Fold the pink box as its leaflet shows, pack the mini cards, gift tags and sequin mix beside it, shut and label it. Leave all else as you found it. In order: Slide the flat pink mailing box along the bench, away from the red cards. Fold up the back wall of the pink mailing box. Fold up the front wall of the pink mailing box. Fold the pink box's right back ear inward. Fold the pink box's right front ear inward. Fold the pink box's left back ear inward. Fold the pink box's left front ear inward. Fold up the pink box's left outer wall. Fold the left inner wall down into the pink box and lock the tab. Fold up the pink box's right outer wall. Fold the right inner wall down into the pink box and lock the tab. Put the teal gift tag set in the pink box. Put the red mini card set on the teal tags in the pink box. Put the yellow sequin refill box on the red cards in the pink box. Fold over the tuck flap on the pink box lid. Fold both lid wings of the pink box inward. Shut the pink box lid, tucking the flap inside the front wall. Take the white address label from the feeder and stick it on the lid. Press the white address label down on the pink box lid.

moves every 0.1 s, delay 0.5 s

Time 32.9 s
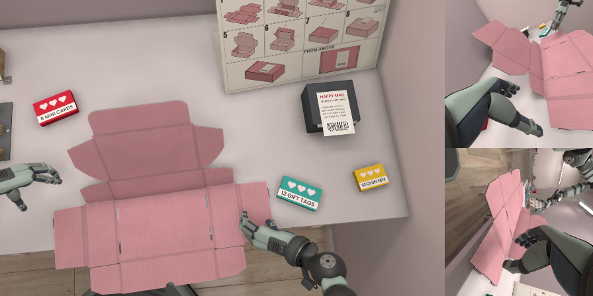C575 R523734266486579560403477507048t513512606i518571606m503574606r490577602e552657181 L400721282521595477426500433080t513507604i517415605m503414605r490414602e361614252

hold
hold
R500500500 L499500498
hold
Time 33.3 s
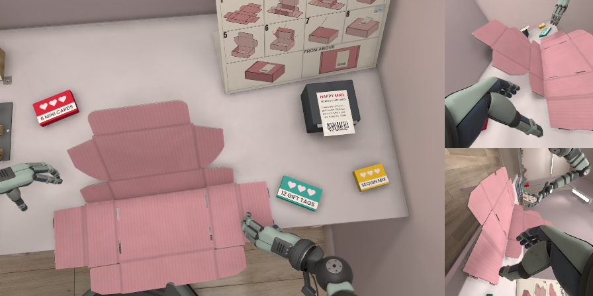C575 R524732264484581556405472513061t513503604i518576605m503576605r490577602e552657179 L400721282521595477426500433080t513507604i517415605m503414605r490414602e361614252

hold
hold
B498497502
B494490510
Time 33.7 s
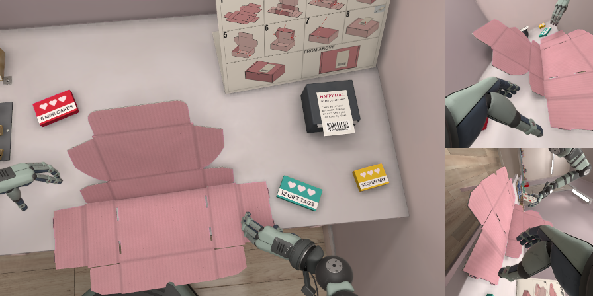C575 R524732264484581556405473513062t513502605i518576605m503577605r490578602e552657179 L400721282521595477426500433080t513507604i517415605m503414605r490414602e361614252

B488479520
B481468530
B476459539
B472452545
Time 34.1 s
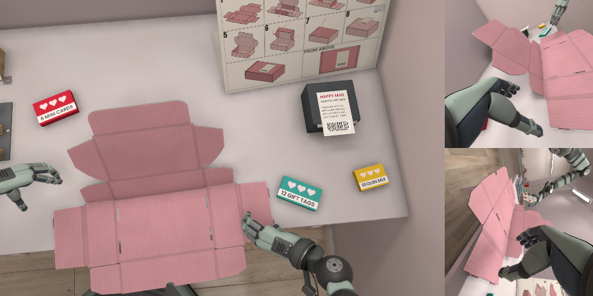C575 R524732264484582556405473513062t513502605i518576605m503577605r490578602e552657179 L400722282521595477426500433080t513507604i517415605m503414605r490414602e361614252

B470446550
B468443553
B469444553
B470446551
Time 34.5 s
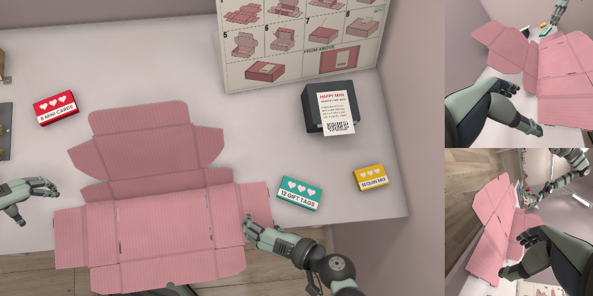C575 R525732262480581554404473505062t513502605i518576605m503577605r490578602e561657179 L400722268523595479432500427080t513507604i517415605m503414605r490414602e364614236

B472450547
B476457540
B481466532
B486477523
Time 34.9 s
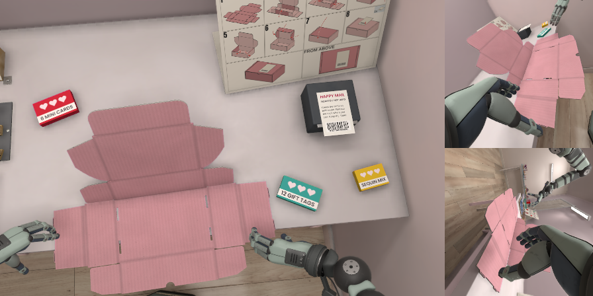C575 R529732256471581551404473490062t513502605i518576605m503577605r490578602e577657181 L405721244526595483444500417080t513507604i517415605m503414605r490414602e374614206

B492488512
R497499499500500500500
hold
hold
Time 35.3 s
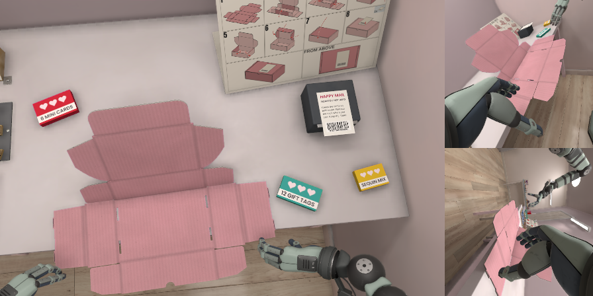C575 R534732253465581547406472478062t513502605i518576605m503577605r490578602e590657184 L411721225527595486454500411080t513507604i517415605m503414605r490414602e385614184

hold
hold
hold
hold
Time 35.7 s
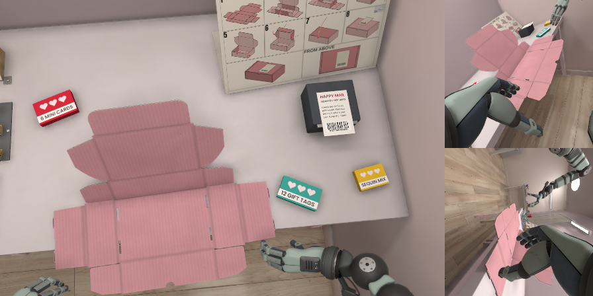C575 R533732252464581546407472476062t513502605i518576605m503577605r490578602e592657184 L412722222528595486456500410080t513507604i517415605m503414605r490414602e386615181

hold
R488498493498504506500t500502500i500498500m500498500r500499500 L508502510503507502500
R476498486495508511500t500505500i500494500m500495500r500495500 L516504521506513505500
R472499483494510514500 L520505526508516506500
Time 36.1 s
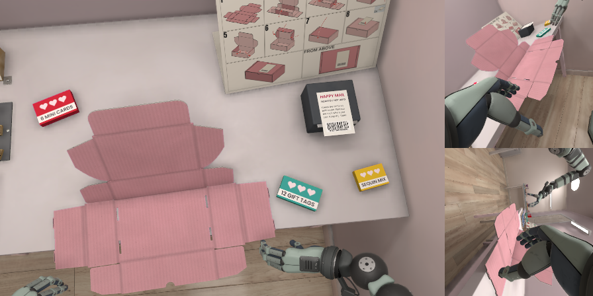C575 R534732252464581546407472477062t513502605i518576605m503577605r490578602e592657184 L412721222528595486456500410080t513507604i517415605m503414605r490414602e387614180

R472498483494509514500t500505500i500494500m500495500r500495500 L520505527508517506500
R472498483494509514500t500504500i500496500m500495500r500495500 L520505526508516506500
R472498483494509514500t500504500r500495500 L519505526507516506500
R473499483494510514500t500509500i500495500 L519505525507516506500
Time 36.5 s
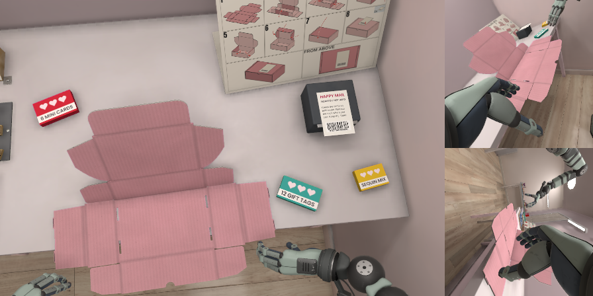C575 R528731249460580545408464483058t513504605i518574605m503575605r490576602e593660182 L415722226524596488448502415080t513507604i517415605m503414605r490414602e389615184

R473499483494510514500t500501500i500499500r500499500 L519505526508516506500
R473499483494509514500t500503500i500498500m500498500 L519505526508516506500
R473500482494509515500t500498500i500502500m500499500 L519504526508516505500
R473500482494509515500 L519504526508516505500
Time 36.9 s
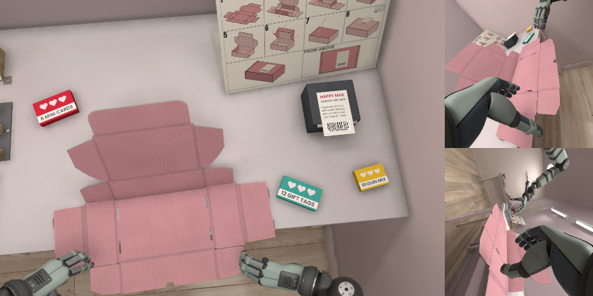C575 R516731243451575544416445499047t513509605i518568605m503569605r490570602e595665180 L423725238513599494428505430080t513507604i517415605m503414605r490414602e396619193

R473501483494509514500m500501500 L519505525508516506500
R474506486494509513500 L519506525507516506500
R477513488494509513500 L518507525507515506500
R484522494496507510500 L514512523505511504500
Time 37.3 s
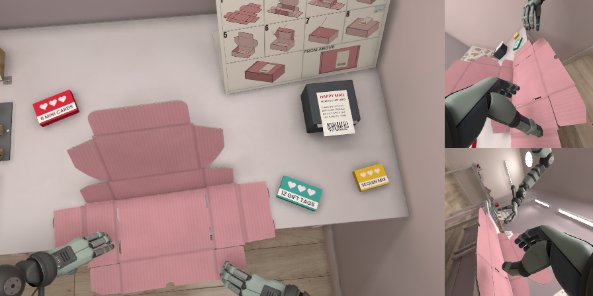C575 R505731236442568546431430516041t513513605i518566605m503567605r490568602e593671183 L432727250504600503413505450080t513507604i517415605m503414605r490414602e404624201

R490530500499504505500 L511519519503506502500
R493533503500501502500 L506526513
R495531504 L501529508
R497519502 L499526503
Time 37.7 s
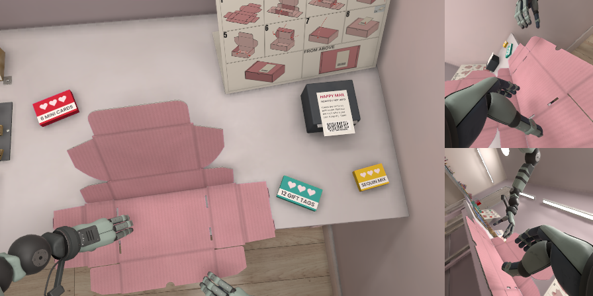C575 R494733230436560548449420532044t513511605i518568605m503568605r490569602e587683192 L440730262497599514404501472080t513507604i517415605m503414605r490414602e412631207

L499521500
L499515498
L500511498
L499510498i501500500
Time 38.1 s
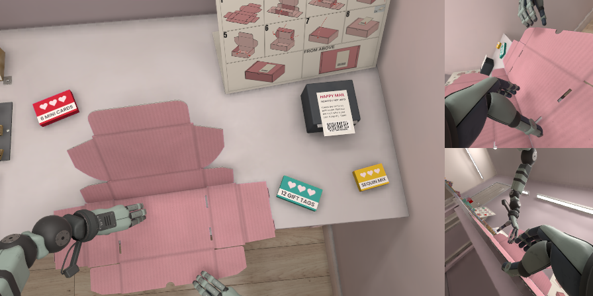C575 R491747231434557549454418534044t513511605i518568605m503568605r490569602e578696196 L443741269496599516403500478080t513507604i517415605m503414605r490414602e414642213

hold
Lm501499500
hold
hold
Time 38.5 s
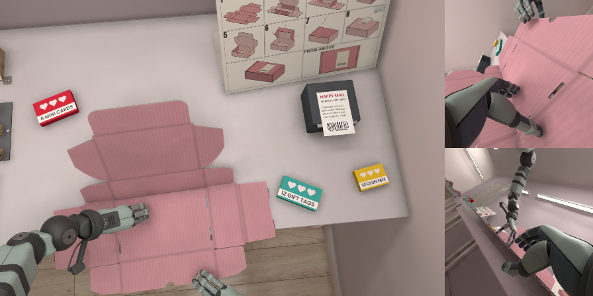C575 R490748231434557549454418534044t513511605i518568605m503568605r490569602e578697197 L443746269497598518403501478080t513507604i517414605m503415605r490414602e413646214

Lm501498500
R499500501 Lt501498501i502500500
hold
R500500501
Li502500500
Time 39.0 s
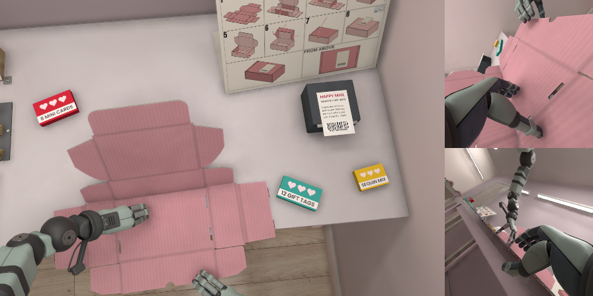C575 R490748231434557549454418534044t513511605i518568605m503568605r490569602e577697197 L443746269498598518403502477080t512508604i517415605m503415605r490414602e413647215

hold
Lt501498501
R498500508 L499511498i502500500m500499501
R494499520 L499513498t501497501
R493494523499500499500 L499514498m499499501
R495486515498500498500e505486503
R497479508496500495500 Lt501496501i503500500m499498500
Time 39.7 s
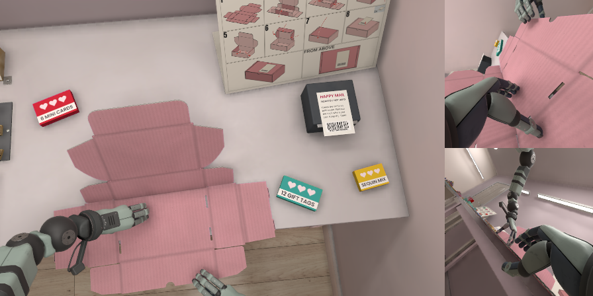C575 R490748232434557549454418534044t513511605i518568605m503568605r490569602e577697197 L443746269498598518403502477081t512508604i517414605m504414605r490414602e413647215

R497474507494498492500 Li503499500
R496473510493496489500
R494475514492496488500 Lt501495502
R493478518492496488500t498505500
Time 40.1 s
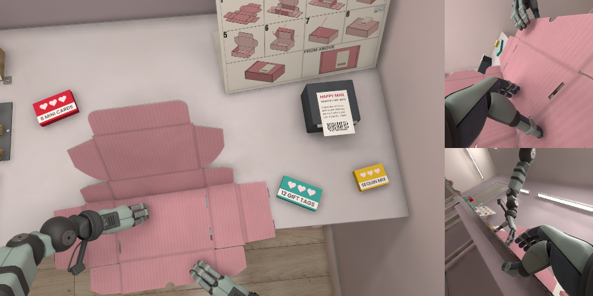C575 R488747239435558549453419535044t513511605i518568605m503568605r490569602e576694199 L443746269498598518403502478081t512508604i517415605m504415605r490414602e413648215

R493482521492496488500 Lt501494502
R493487523492497488500t497506500 Lt501496501i502500500
R493491526493497488500t497507500 Lt500492502i501504501m500502500
R493496528493497488500t497508499 Lt500485503i500508502m500504500
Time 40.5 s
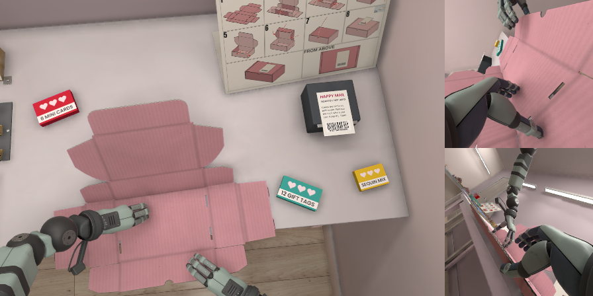C575 R487737241441570541443429540048t514508605i518568605m503568605r490569602e581678201 L443746269498598518403502477081t513509604i517415605m503413605r490414602e413648215

R493500529493496487500t496509499 Lt500482503i500510502m501506500
R493505528493496487500t496509499 Lt501484503i501508502
R492510527494497488500t495509499 Lt501487503i501507502m501503501
R492516525494497487500 Lt501490502i502505501
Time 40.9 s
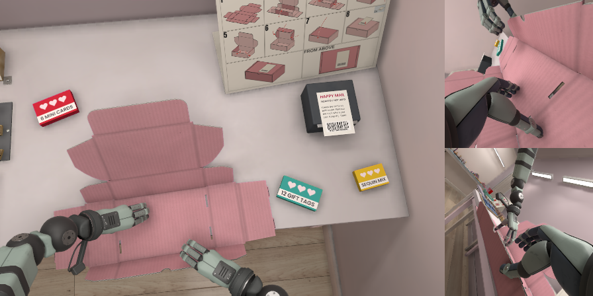C575 R485731249452583529430444544048t514507605i518568605m503568605r490569602e577664205 L443746269498598518403502477081t513508604i517414605m503413605r490414602e413648215

R493520523494496487500t494508499 Lt501493502i502504501m500500501
R495518517495497490500 Li502502501
R497514510t492509499
R499513507500499498500t489511500 Lt502494501
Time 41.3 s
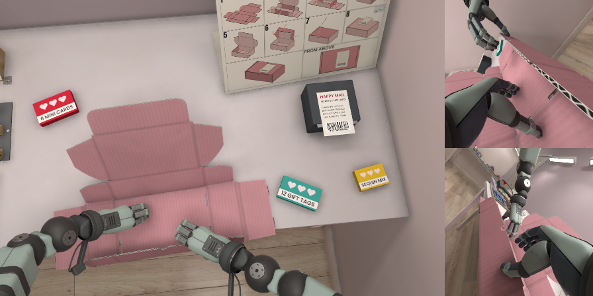C575 R483732259467593518419462545046t515510604i518568605m503568605r490569602e566656212 L443746269498598518403502477079t511507604i516415605m503416605r490414602e413648215

Rt488513499 Lm501500500
Rt487514499
Rt485514499 Li502501500
R500513506501500501500t484515499 Lt502496501m501499500
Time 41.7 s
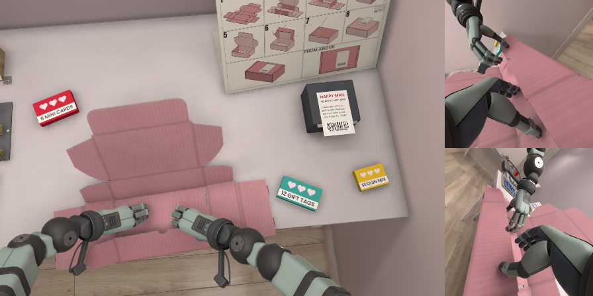C575 R481736266481598509413479544048t519507604i518568605m503568605r490569602e555653217 L443746269498598519403502477078t511507604i516416606m502416605r490414602e413648215

Rt484516498 Li502500500
Rt483516497 Lt502497501
Rt483517497 Li502499500
R501507503t482517497 Lt502498501
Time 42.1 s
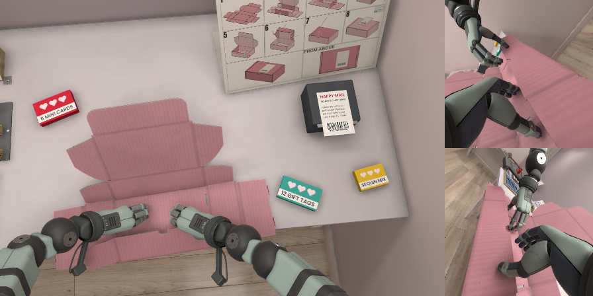C575 R481737266483598508412481544048t519507604i518568605m503568605r490569602e555653217 L443746269497598519403502477079t511507604i516416606m502416605r490414602e413648215

R502499498t482516497i500501500m500501500r500501500e510501496
R502491490t486509497i500505500m500505500r500505500
R503486480t491500498i500508500m500508500r500507500 Lm501499501
R503487475t497493500r500506500
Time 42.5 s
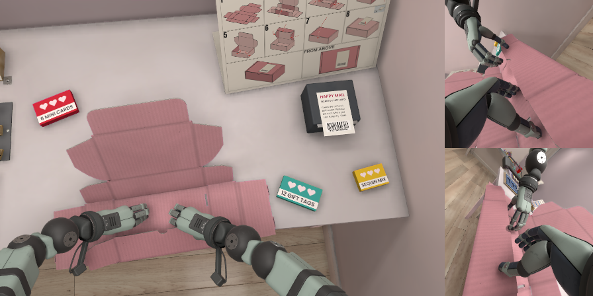C575 R481737265483598508413481545047t517508605i518568605m503568605r490569602e555653217 L443746269497598519403501477079t511508604i516416606m502416605r490414602e413648215

R503491476t501490501i500503500
R503489481t504490501
R503482486t506491501
R512482497t507492501
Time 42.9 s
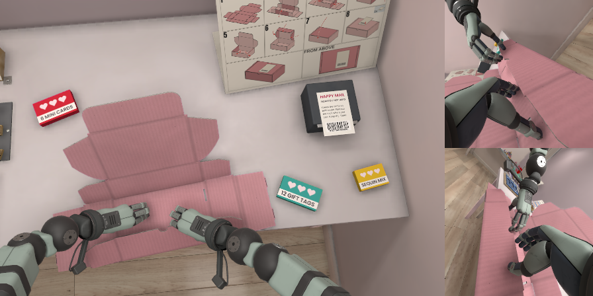C575 R482734262483598509412481544038t501520603i518571605m503571605r490571602e559650214 L443746270497598518403502477081t511509604i516414605m503416605r490414602e413647215

R526489513t508495501
R536495524t507497500 Lt502497501
R539497527t505499500
R537497526e513507493
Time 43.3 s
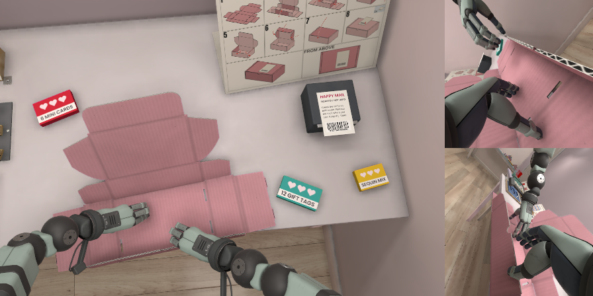C575 R484728253482598510413480544054t502509604i518575605m503576605r490576602e564645209 L443746270497598519403502477081t511509604i516414605m503416605r490414602e413647215

R537497526
R537497526
R538498526
R527498519
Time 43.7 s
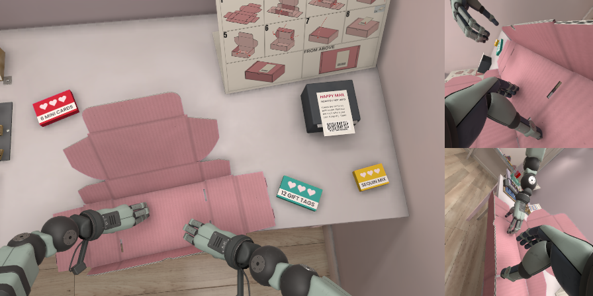C575 R495724259482598509412480544060t511503604i518575605m503576605r490576602e571644204 L443746270497598519403502477081t511509604i516414605m502416605r490414602e413647215

R512499509
hold
hold
hold
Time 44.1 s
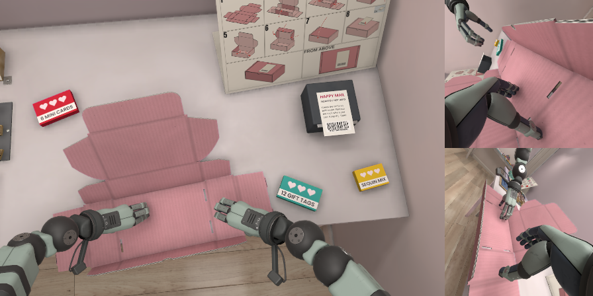C575 R512722270482598509412480544060t512503604i518575605m503576605r490576602e574647203 L443746270497598519403502477081t511509604i516414605m502416605r490414602e413647215

hold
hold
R498501501
hold
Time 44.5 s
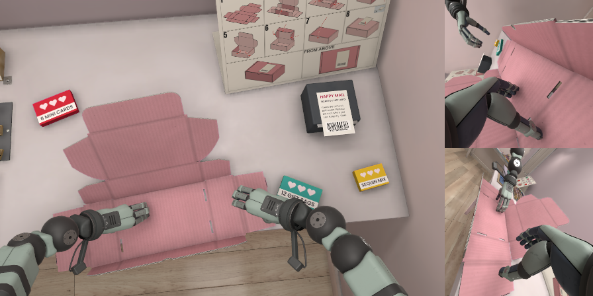C575 R517722273482598509412480544060t512503604i518575605m503576605r490576602e574647203 L443746270498598519403502477081t511509604i516414605m502416605r490414602e413647215

hold
L497513496
L497509496
L497506496498501502500
L498505497498504501500
L498505498499507501500
L499506498499509501500
